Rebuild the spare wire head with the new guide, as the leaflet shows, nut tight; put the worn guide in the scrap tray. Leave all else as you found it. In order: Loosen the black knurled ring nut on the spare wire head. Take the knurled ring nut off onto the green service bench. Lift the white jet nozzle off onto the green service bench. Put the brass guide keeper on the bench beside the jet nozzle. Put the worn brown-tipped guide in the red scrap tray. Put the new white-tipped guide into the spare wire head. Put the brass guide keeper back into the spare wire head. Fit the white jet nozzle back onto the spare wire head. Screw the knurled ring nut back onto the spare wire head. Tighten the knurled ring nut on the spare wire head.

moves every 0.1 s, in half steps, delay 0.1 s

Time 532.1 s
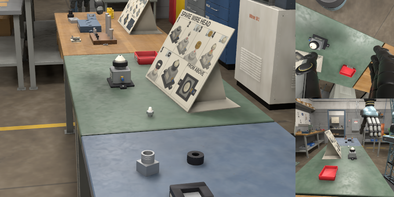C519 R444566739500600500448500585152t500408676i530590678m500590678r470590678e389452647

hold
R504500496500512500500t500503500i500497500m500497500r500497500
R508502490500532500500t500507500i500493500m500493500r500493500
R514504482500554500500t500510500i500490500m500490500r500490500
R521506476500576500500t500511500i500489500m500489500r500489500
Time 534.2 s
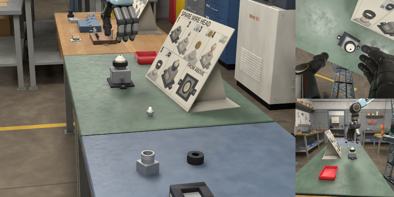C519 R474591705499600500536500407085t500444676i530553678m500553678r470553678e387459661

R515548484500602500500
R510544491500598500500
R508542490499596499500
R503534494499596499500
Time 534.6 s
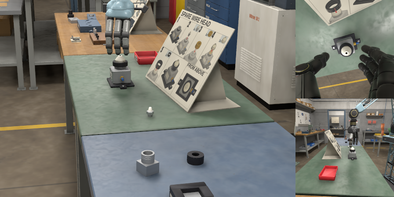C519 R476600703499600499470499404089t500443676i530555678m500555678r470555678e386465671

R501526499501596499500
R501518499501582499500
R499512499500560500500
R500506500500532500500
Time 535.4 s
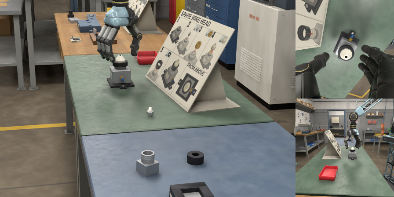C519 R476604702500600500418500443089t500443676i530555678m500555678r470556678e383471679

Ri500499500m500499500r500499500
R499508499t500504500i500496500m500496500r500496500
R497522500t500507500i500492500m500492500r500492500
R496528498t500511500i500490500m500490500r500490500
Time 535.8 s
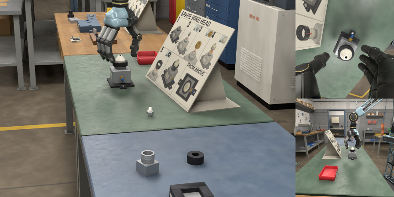C519 R476607702500600500418500443084t500445676i530552678m500552678r470552678e383472680

R496526498t500511500i500488500m500488500r500488500
R497520497t500511500i500488500m500488500r500488500
R499516499t500512500i500488500m500488500r500488500
R499510499t500512500i500488500m500488500r500488500
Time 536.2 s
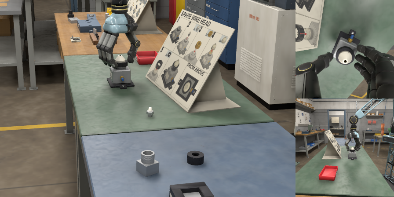C519 R475612702500600500418500443056t500459676i530537678m500538678r470537678e384474681

Rt500512500i500490500m500494500r500489500
Rt500501500i500495500m500501500r500495500
Rt500503499i500499500m500498499r500499500
Rt500515496i500495499m500490498r500496499
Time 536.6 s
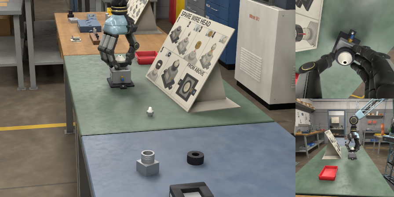C519 R475612702500600500418500443053t500462677i530530678m500538678r470530678e384474681

Rt500527491i500489496m500483496r500489496
Rt500533488i500485495m500480495r500485495
R499498499500492500500m500479495
R499498499500480500500t500531488i500489497m500476494r500493498
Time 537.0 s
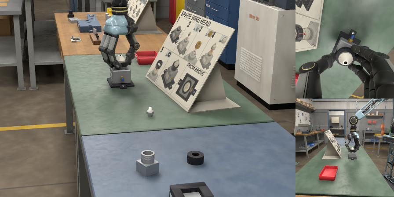C519 R476612702500600500420500440049t500466675i530525676m500538678r470518674e385474681

R497498497500466500500m500475494r500497500
R497498497500454500500t500531489i500488497
R497498497500440500500
R497498497500426500500
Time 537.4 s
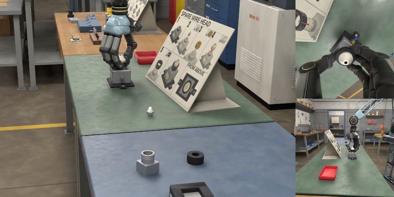C519 R475612703499600499448499415049t500466675i530525677m500538678r470518675e387472678

R496498498501414499500
R496498498501406499500t500529490i500489497r500497499
R497498497500402500500
R497498497500400500500
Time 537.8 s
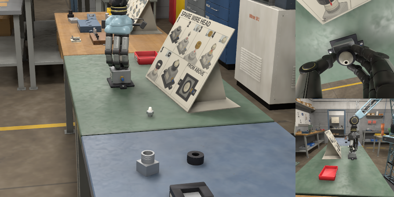C519 R475612702500600499516499401049t500467675i530526677m500538679r470518675e392468670

R497498497501402501500t500527491m500475494
R499498499501402501500
R499498499501402501500t500526491i500489497r500498499
R499498499501404501500m500475494
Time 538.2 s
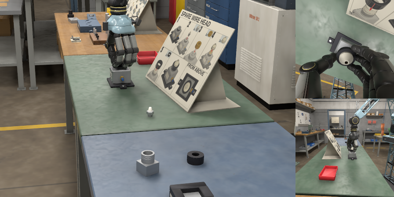C519 R474612702500600499573499432049t500467675i530526677m500539679r470519675e398465662

R499498499501404501500
R499498499501402501500r500497499
R500498500501402501500
R500498500501402501500
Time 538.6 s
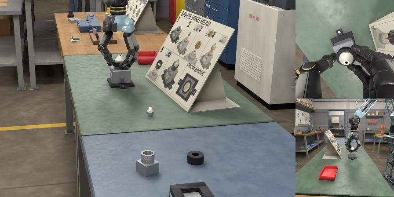C519 R475612701501600499600499500049t500467675i530526677m500539679r470519675e404463654

R500498500500404503500
R499500501500404503500
R499500501500402503500
R499498501500402503500
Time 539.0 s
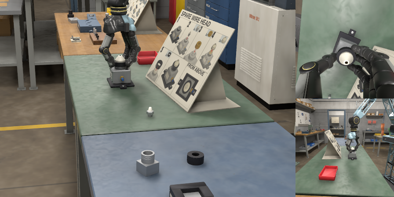C519 R475612700500600500574500568049t500467675i530526677m500539679r470519675e410463646

R497500503499402501500
R497500503499402501500
R497500503499404501500
R496500501499404501500
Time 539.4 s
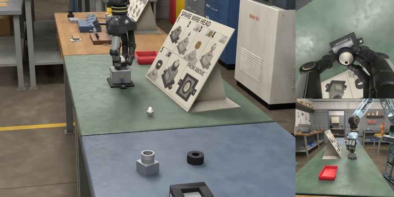C519 R476612701501600500508500600049t500467675i530526677m500539679r470519675e416464639

R496500501499402501500
R494500503499402501500
R494500503499402501500
R493500501499402501500
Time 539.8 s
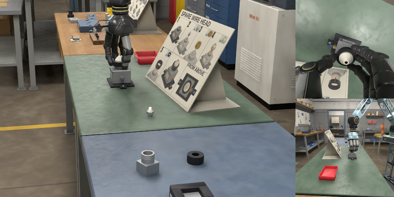C519 R477612701500600501438500578049t500466675i530525677m500539679r470519675e423466632

R493500501497404500500
R493500501497404500500t500525492i500490497
R492500500499402501500
R493500498500402500500
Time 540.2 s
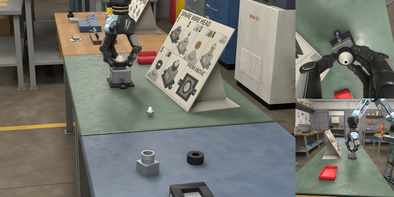C519 R476611702500600500401500516049t500466676i530525677m500538679r470518675e429470625

R493500498500404500500
R493502498500406500500t500525492i500492498m500477494r500498499
R494502497500408500500t500524492m500478494r500499499
R494502497499420499500
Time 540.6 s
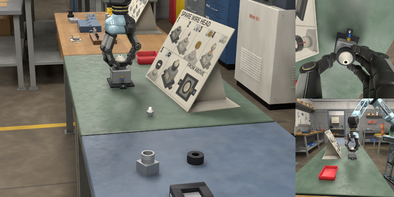C519 R476611703500600500416500446049t500466676i530525677m500538679r470518675e436474617

R496502498499438501500
R497502497499466501500
R497502497500488500500
hold
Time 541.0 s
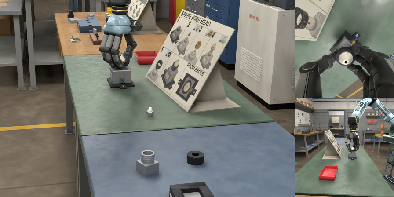C519 R475611703500600499436500423049t500466676i530525677m500538679r470519675e438476615

Rt500525492i500491497m500477494r500498499
Rt500522493i500492497m500480495
R497502497500506500500t500509498i500497499m500491499r500499500
R499502496500510500500t500499500i500500501m500500501r500501500
R499500496500510500500i500501500m500501500
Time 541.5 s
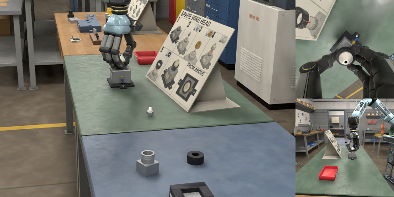C519 R476611703500600500435500424050t500465676i530526677m500538679r470519675e438476615

R497502497500508500500i500501500r500501500
R499502499500514500500t500500499i500502499m500501499r500502500
R500502497500526500500t500499500i500503500m500502500r500503500
R500502497500552500500t500495499i500509500m500506499r500509501
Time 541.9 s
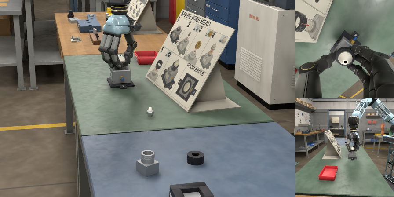C519 R475611702500600500428500431054t500462676i530527677m500540679r470520675e437475616

R501500499500578500500t500491500i500515501m500508500r500518503
R501498499500592500500t500489500i500514501m500508500r500519503
R501498499500596500500t500493500m500504500r500515502
R502498496500598500500t500498500m500501500r500508501
